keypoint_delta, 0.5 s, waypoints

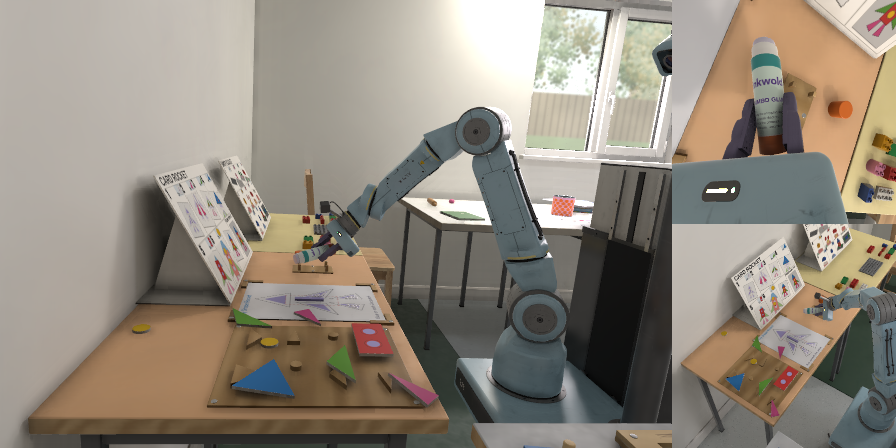R -33 281 1102, -74 66 -10, -52 -47 71, 29. Base. Camera 349, 1 19 98, 100 -6 0

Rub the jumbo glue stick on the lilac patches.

R498530546467467521512512491 B500500500
